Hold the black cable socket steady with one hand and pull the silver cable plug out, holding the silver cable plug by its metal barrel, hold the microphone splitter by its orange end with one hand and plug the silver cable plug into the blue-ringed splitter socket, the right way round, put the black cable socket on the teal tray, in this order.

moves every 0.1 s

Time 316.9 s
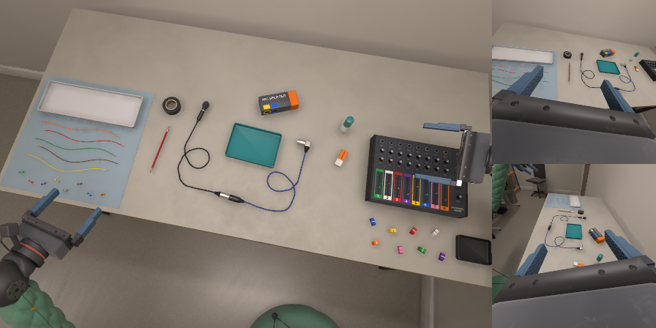C572 R602685321408530526517469593110e702759235 L399694293537538585592499461110e399773172

R501499499 L501498499
R501497499 L501497499
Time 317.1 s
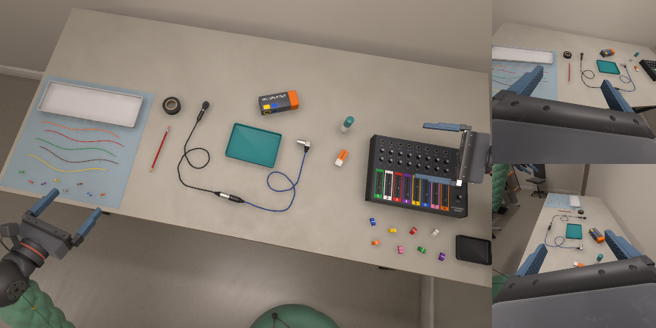C572 R602685321408530526517469593110e702759235 L399694293537538585592499461110e398773172

R501493499e498495501 L501493499e500494502
R501488499e498490501 L501487499e500488501
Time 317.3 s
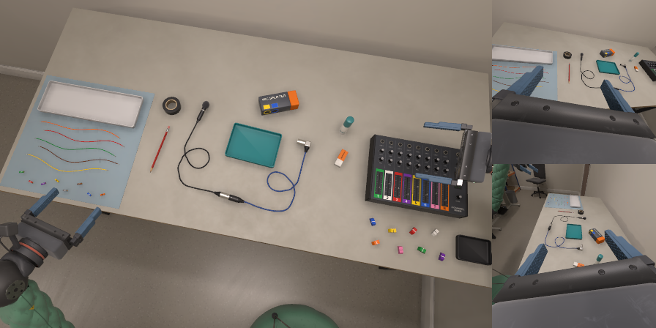C572 R602683321408530526517469593110e702758235 L399693293537538585592499461110e398772173

R501482498e498484500 L501481498e500482501
R501478498e498481501 L501477498e499479501
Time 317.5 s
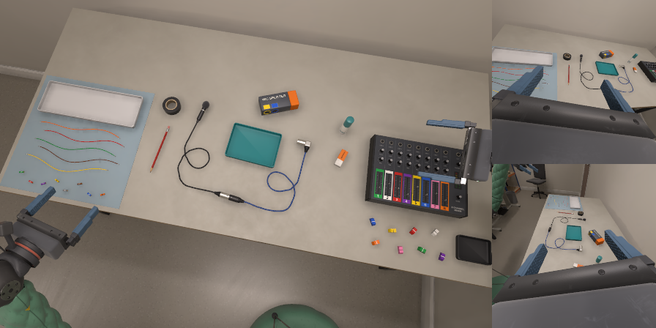C572 R602679321408530526517469593110e702755235 L399689293537538585592499461110e398769172

R502473499e498476503 L501472499e497475503
R502470499e499474505 L501469499e496472503
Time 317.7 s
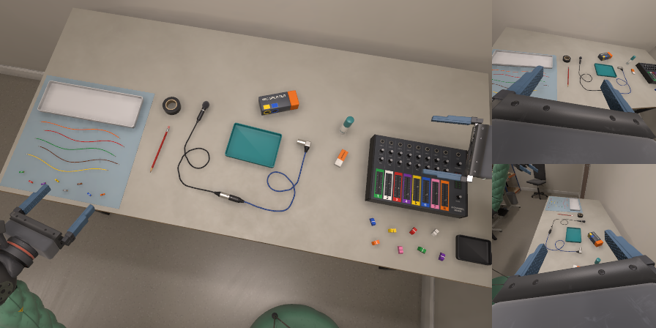C572 R603674321408530527517469593110e702750235 L399683293537538585592499461110e398764173

R501473499e499476503 L501473499e498475502
R501475499e498477503 L501474499e499476502
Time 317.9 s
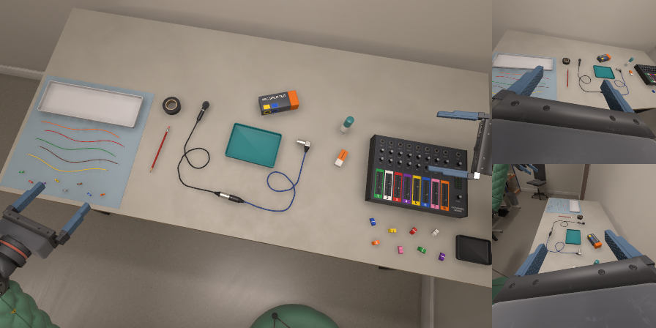C572 R602668321408530527517469593110e702745236 L399678293537538585592499461110e398758173

R501476499e498478502 L501475499e499476502
R501478499e498479501 L501477499e500478501
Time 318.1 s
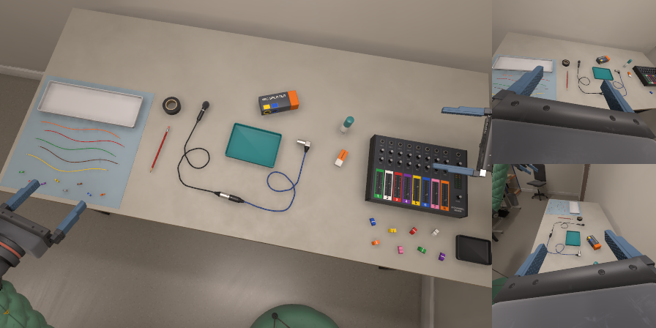C572 R602664321408530526517469593110e702740236 L399673293537538585592499461110e397754173

R501477499e498479501 L501477499e500478501
R501477498e498479502 L501476498e499477501
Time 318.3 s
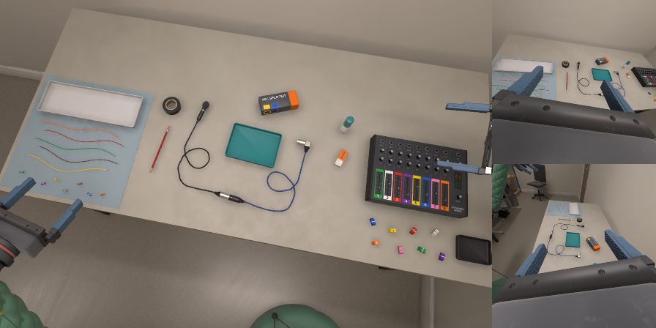C572 R602659321408530526517469593110e702736236 L399669293537538585592499461110e398749173

R501476498e498479502 L501476498e499477501
R501478499e498480502 L501477499e500478501
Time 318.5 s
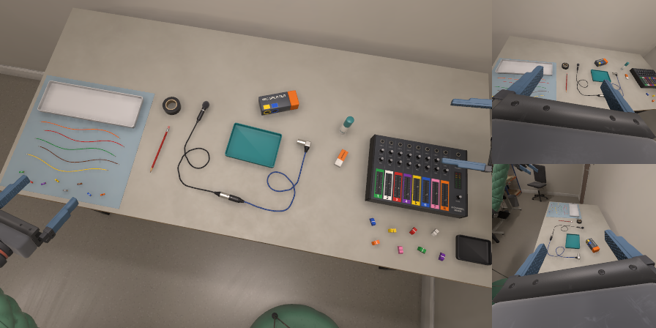C572 R602656321408530526517469593110e702731236 L399665293537538585592499461110e397745173

R501477499e498479502 L501476499e500477502
R502476499e498478502 L501475499e499476502
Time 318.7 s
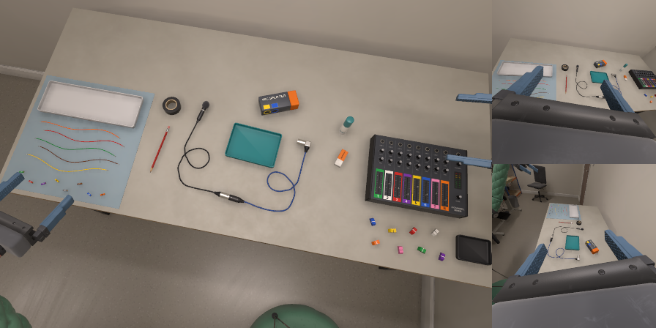C572 R602650321408530526517469593110e702726236 L399660293537538585592499461110e397740173

R502478498e498479501 L501477499e500478501
R501477499e498479502 L502476499e500477502
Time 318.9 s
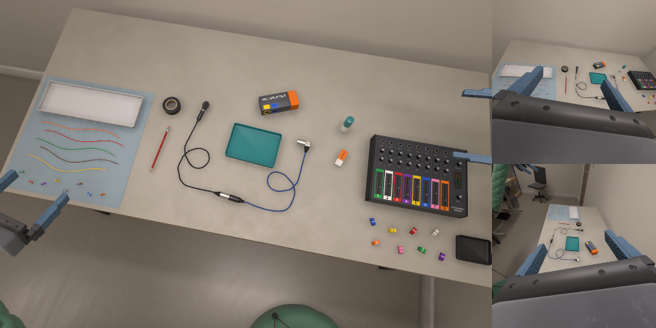C572 R602646321408530526517469593110e702722236 L399655293537538585592499461110e398735173

R501477499e498479502 L502477498e500478501
R501477499e498479502 L501477498e499478501
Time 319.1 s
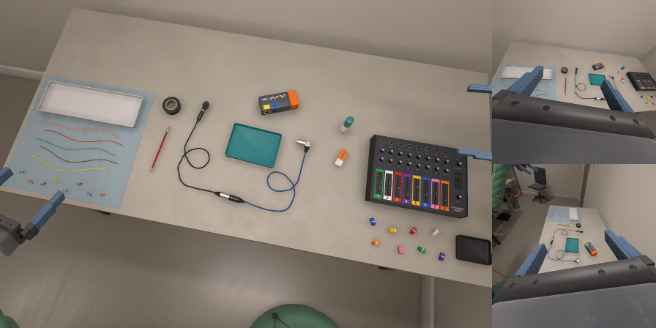C572 R602641321408530526517469593110e702717236 L399651293537538585592499461110e398731173

R501477498e498479502 L501476499e499477502
R501478498e498480501 L501477499e500478502
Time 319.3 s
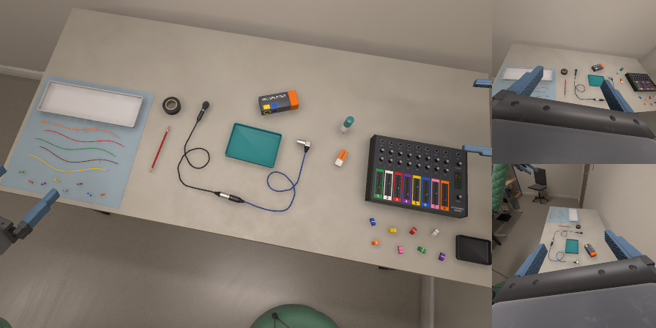C572 R602637321408530527517469593110e702713236 L399646293537538585592499461110e398726173

R502481499e497482500 L501481499e502480500
R502486499e497485499 L501486498e503484500
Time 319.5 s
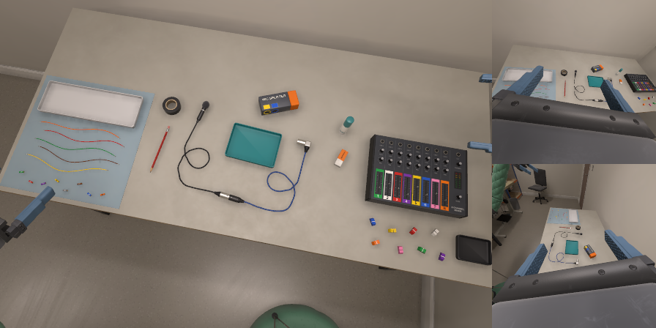C572 R602633321408530526517469593110e702709235 L399643293537538585592499461110e398722173

R501493499e498493500 L501492498e502491501
hold
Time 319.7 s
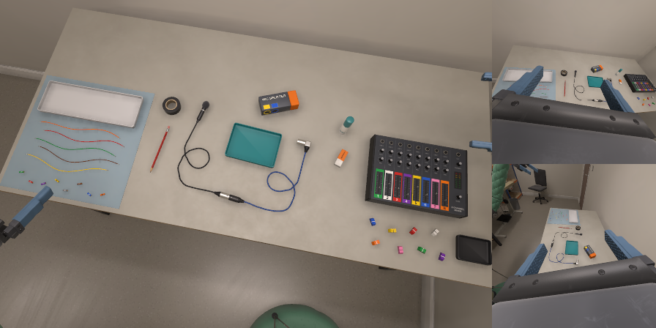C572 R602632321408530526517469593110e702707235 L399642293537538585592499461110e399721172

R501498499
hold
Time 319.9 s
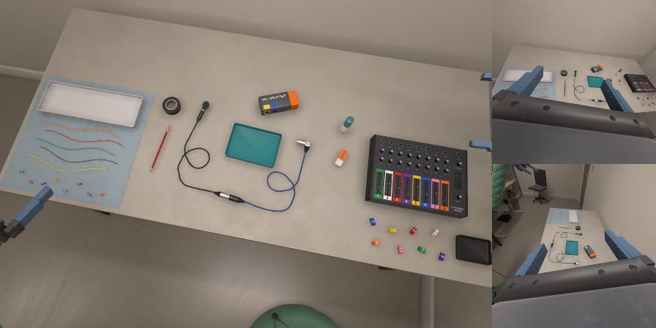C572 R602632321408530526517469593110e702707235 L399642293537538585592499461110e399721172

hold
R501499498500500500460 L502498499500500500460
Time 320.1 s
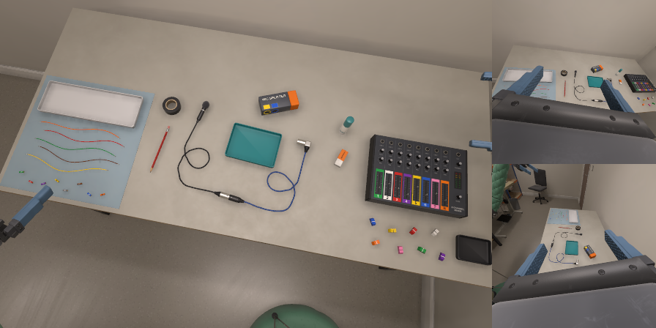C572 R602632321408530526517469593110e702707235 L399642293537538585592499461110e399721172

R498502497500500500460 L505501499500501501460
R493508497499500499460 L509506501500503502460
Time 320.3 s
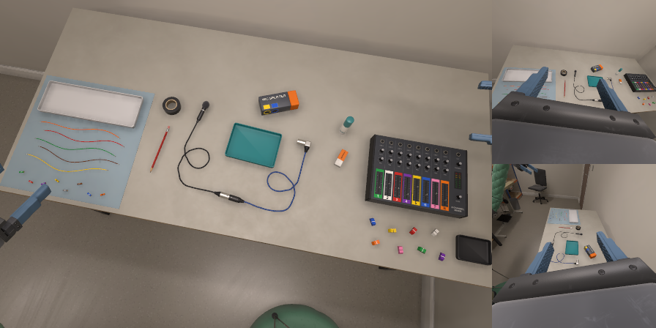C572 R601633321408530526517469594071e702707235 L400643293537539584592499460082e399721172

R484517496498501498464 L515514503499506504460
R476525495497502497500 L521521506497509505474
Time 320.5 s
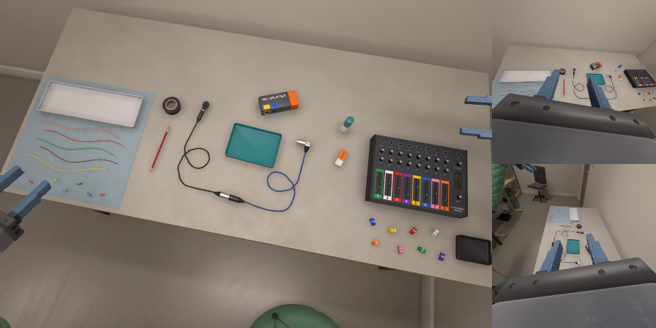C572 R599636320409532526517470594046e701708234 L402645294539540583590501457053e399721172

R470532494497502496500 L526528507497512507500
R465536492496502496500 L530532508497513508500
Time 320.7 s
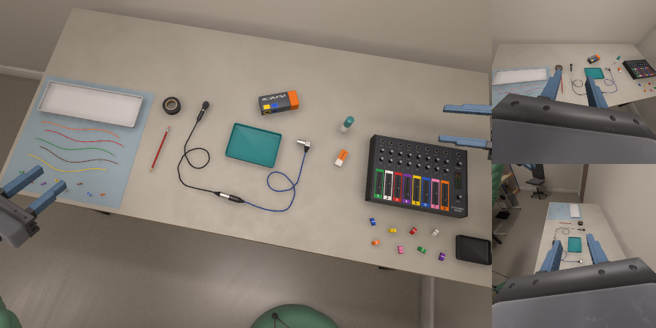C572 R590645319411536527517472594046e700710234 L409653296545545577585505447045e399721171

R464538492496502496500e483515501 L531534508497514508500
R464538492496502495500e481516502 L532533507496514508500
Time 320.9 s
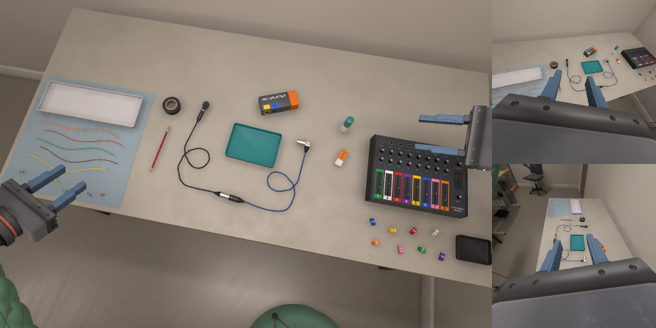C572 R582653318412539527518474595046e697713233 L415661298550549571579508439045e399721170

R464539492496502495500 L531534507496514508500
R464538492496502495500 L531534508496514508500e498497505
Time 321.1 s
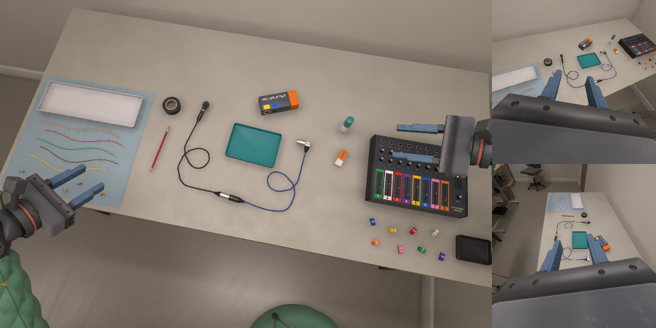C572 R575661316414543527519477595046e693716233 L421668300554554565572511431045e399721170

R464539492495502495500 L531534508496514508500e498497508
R464538492495502495500 L531533508497513508500
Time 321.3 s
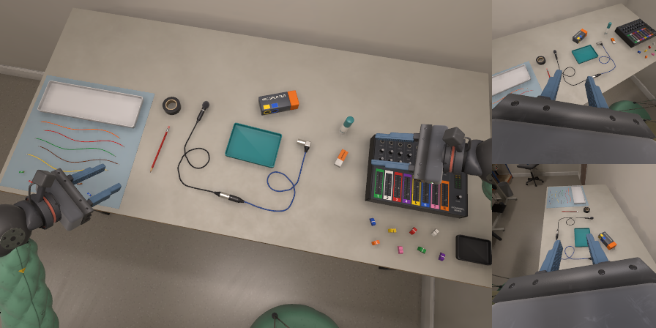C572 R567670315416547527519479596046e690718233 L427676302556559558564513424045e399721171

R464538492496502496500 L530534507497513508500
R464538492496502496500 L530534507496514508500
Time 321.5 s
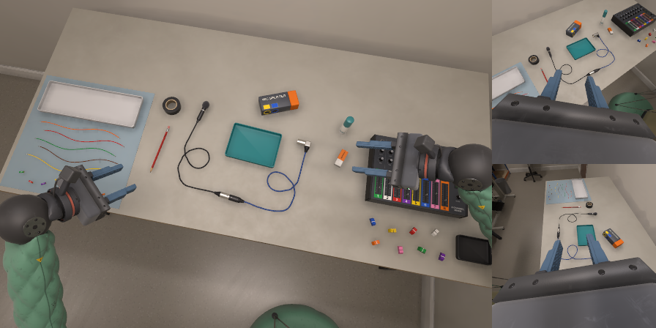C572 R559678314418550527520482596046e685722234 L434683304558564551556514418045e398720171

R464538492496502495500 L530533507496514509500
R464538492496503495500e471517504 L529533507497514508500e497495518
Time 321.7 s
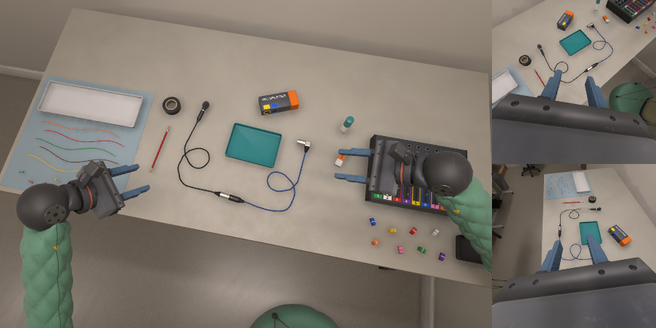C572 R551686312420554526520484597046e681725234 L439691306559569543546515413045e396718174

R464538492496503495500e469518502 L529534507497514508500e499497520
R464538492496502496500 L530533508497513508500e500497523
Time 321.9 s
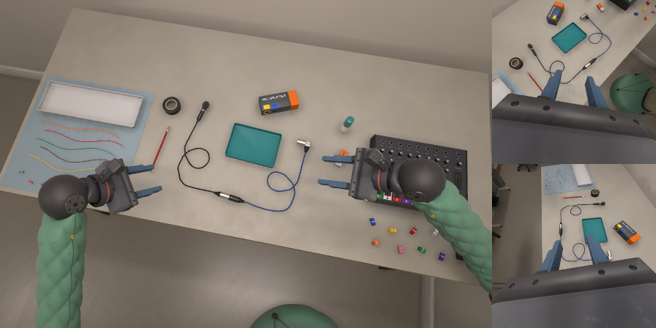C572 R544694311423558526522486597046e674729234 L445698308559573535536515408045e396717177

R464538492495502495500 L530533508496513509500e501496525
R463539491495502495500 L530534507496514508500e504498527
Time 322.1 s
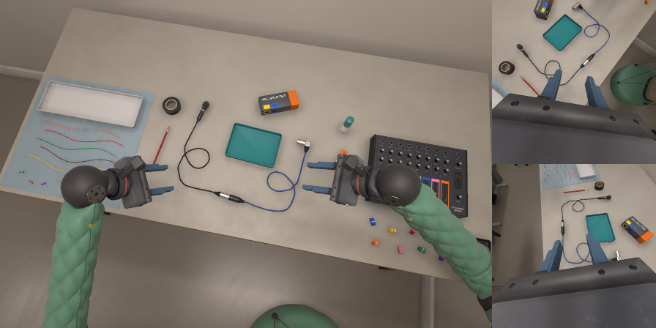C572 R538701310424560525523488597046e668732234 L450704309558576530529515405045e396716181

R464537492496502495500 L528533507497514508500e505499527
R463538492496502496500 L529534508497514508500e508501529
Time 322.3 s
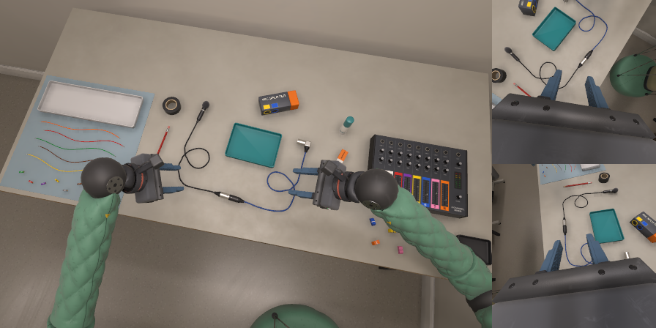C572 R530709308427564524523490597046e662734234 L456711311556580522518514403045e397716186

R464538492496502496500 L529533508497513508500e510503531
R463539492496502495500 L529534508496513508500e513504531
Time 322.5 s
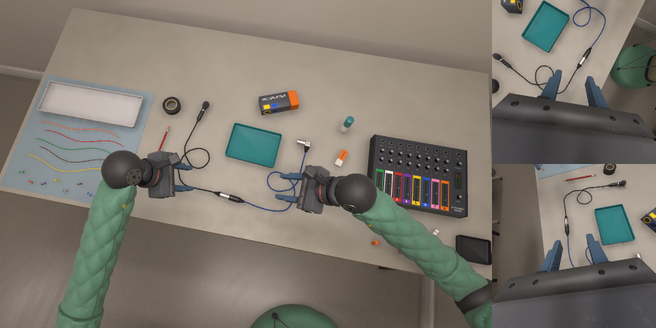C572 R520719306430567523525493597046e656737233 L463720313552584513506511401045e398716192

R464539492496502495500 L526535506496514508500e513504529
R465539493496503495500 L524535504497514508500e514504527
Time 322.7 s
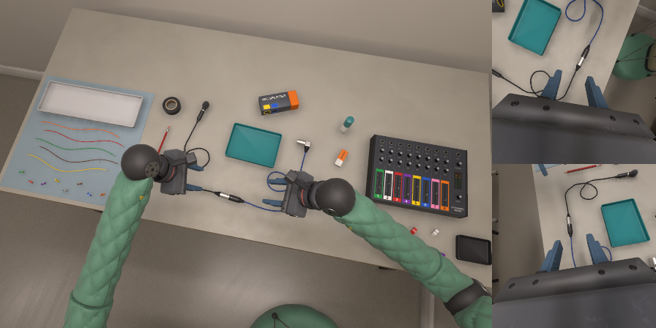C572 R512728305433571522526495596046e649739233 L468728315548588505495508400045e401717197

R469540496496503495500 L519537500497513509500e513505521
R471540499496502496500 L516538497497513508500e512505518
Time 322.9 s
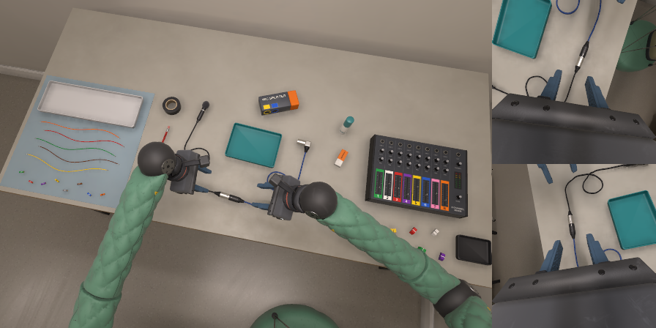C572 R506737305436574521528497596046e643742232 L472736315543590498485505401045e403718201

R476538502496501496500 L512537496497512507500e510504514
R481535503497502496500 L509532495498511506500e509504512
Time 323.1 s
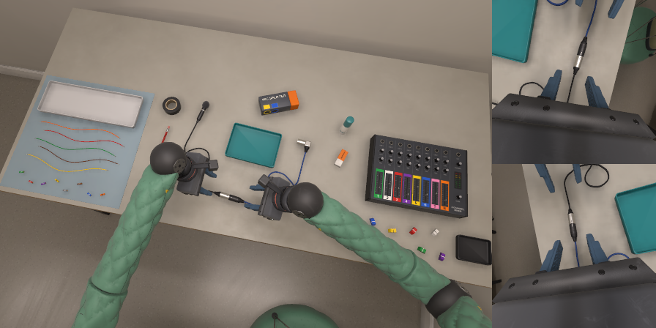C572 R501745305438576519528499596046e638743232 L474744314538592493476502403045e405719204

R487525503498502497500 L506523496498508505500
R493515501 L504514496499505503500
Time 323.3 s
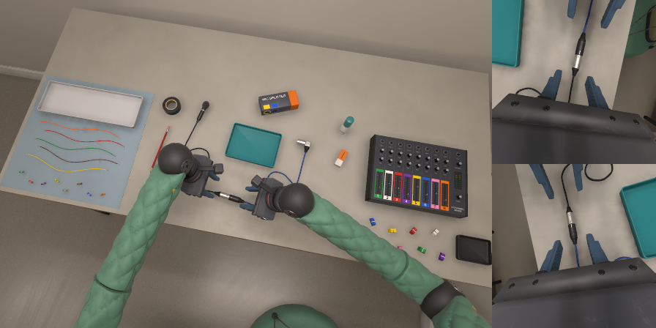C572 R498750306440577519530500595046e634744232 L475749314535593489471500404045e406719205

R498505500499500500500 L502505498
R500501499
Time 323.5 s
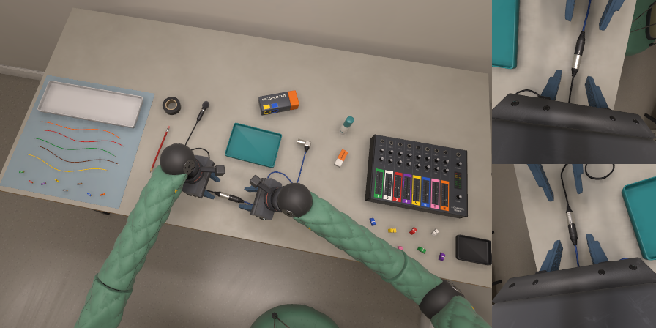C572 R498751306440578518530501596046e634744231 L475750313534593489470500405045e406719205

R501498500500500500500
hold
R501499499
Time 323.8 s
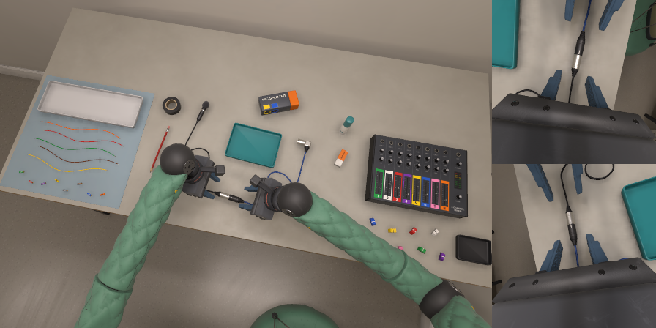C572 R498751306440578518530500595046e634744232 L475750313534593489470500405045e406719205

hold
R501498498 L502497499
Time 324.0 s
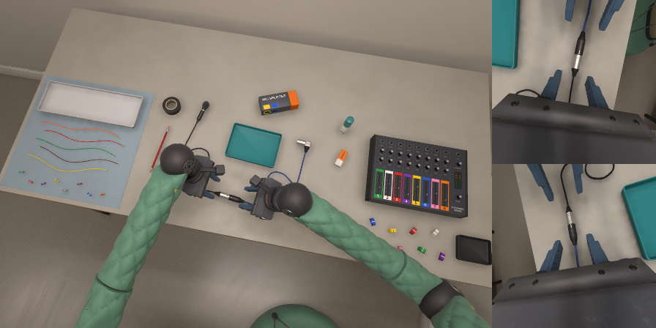C572 R498751306440578518530500595046e634744232 L475750313534593489470500405045e406719205

R502497498 L502496498
hold
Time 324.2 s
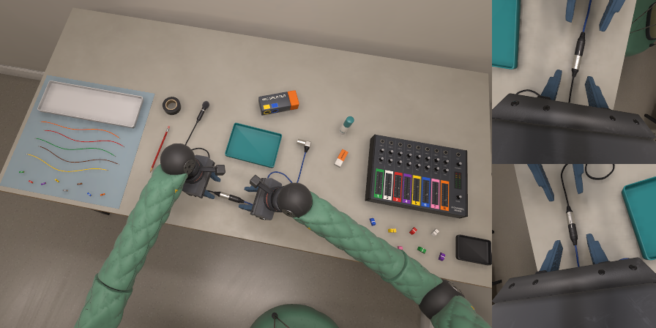C572 R498751306440578518530500595046e634744232 L475750313534593489470500405045e406719205

hold
hold
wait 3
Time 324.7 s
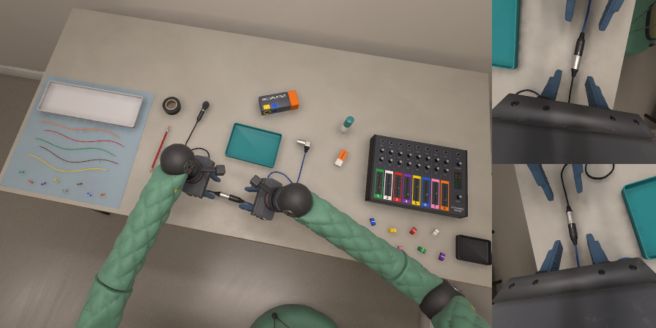C572 R498751306440578518530500595046e634744232 L475750313534593489470500405045e406719205

R499501499 L502501499
R497504500 L502505498500500501500
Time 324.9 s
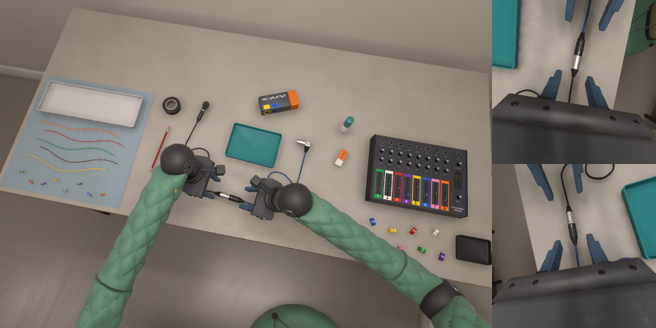C572 R498751306440578519530500595046e634744232 L475750313534593489470500405045e406719205

R493509500 L503510497
R490512501 L504514496
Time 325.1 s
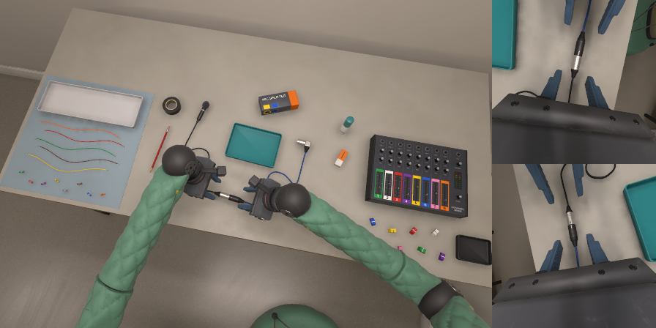C572 R496753306440578518530500595046e633744231 L476752313534594489470500405045e406720205

R488514501 L505517496
R489513501 L505517496e509508499
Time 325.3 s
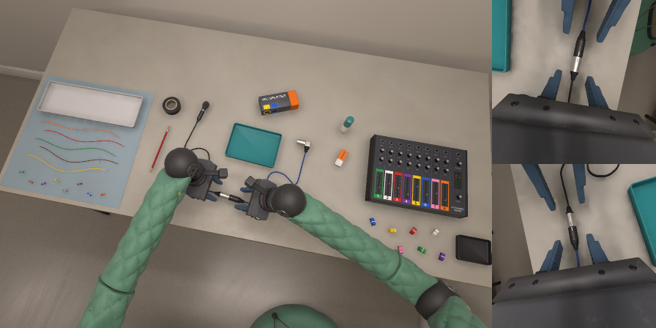C572 R494756307440578518530500596046e630744231 L477756312534594489470500405045e407720204

R491512501 L506514497e509508500
R492510502 L506512498e508507501
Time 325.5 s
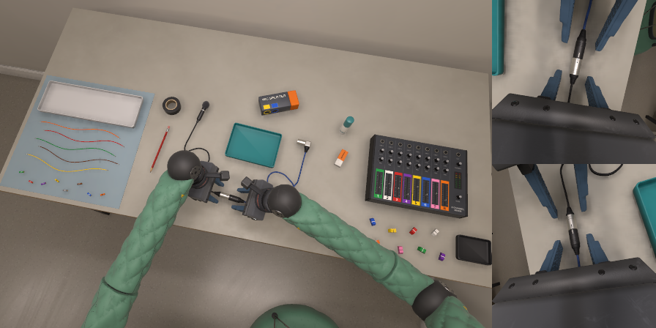C572 R491759307440578518530500596046e629744231 L478759312534593489470500405045e408722203

R494507502 L504508498
R496504501 L503505498
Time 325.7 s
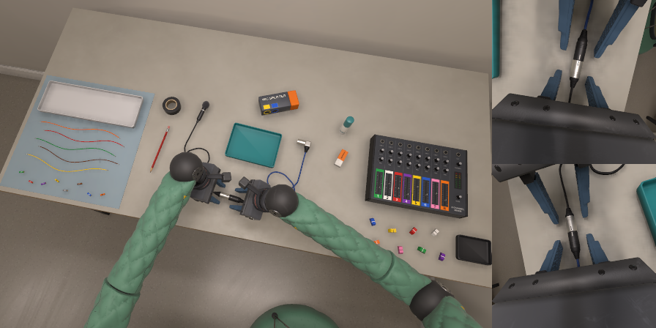C572 R490761308440578518530500596046e627745231 L478762311534594489470500405045e409723203

hold
hold
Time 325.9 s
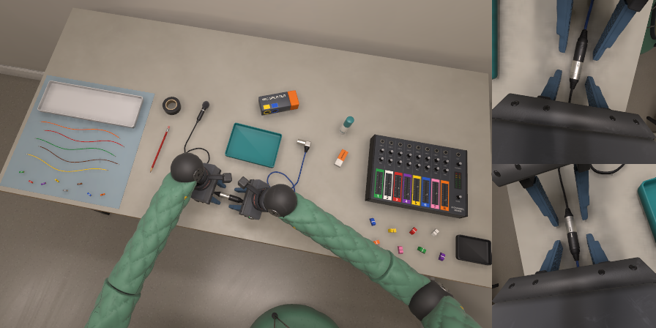C572 R489762308440578519530500595046e627745231 L479762311534594489470500405045e409723202

R500499499500501500460 L501499499500500500460
R500499499500501500460 L501499499500500500460
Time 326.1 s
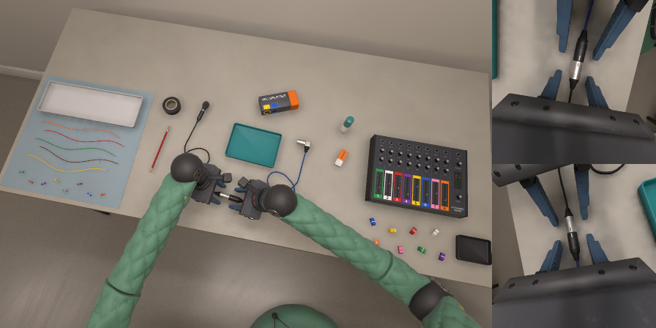C572 R489762308440578519530500595046e627745231 L479762311534594489470500405045e409723202

R500499498500500500460 L501499499500500500460
R501499498500499500460 L501499499500500500462
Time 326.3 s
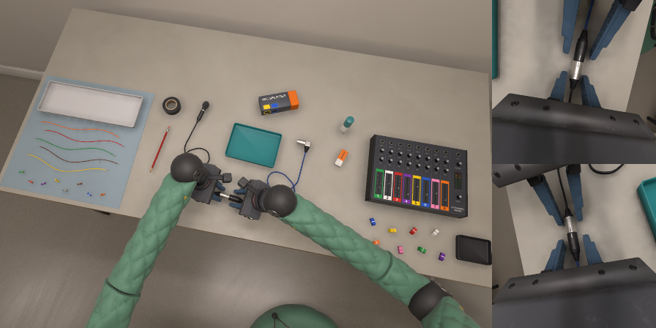C572 R489762308440578519531500595023e627745231 L479762311534594489470500405018e409723202

R501499498500500500477
R501499499500500500500
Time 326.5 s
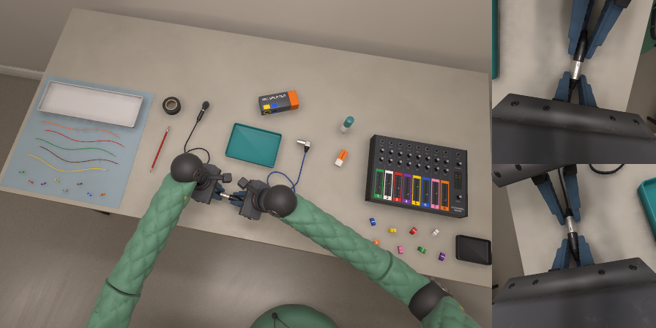C572 R489762308440578519531500595017e627745231 L479762311534594489470500405017e409723202

hold
hold
R501498499 L498498500
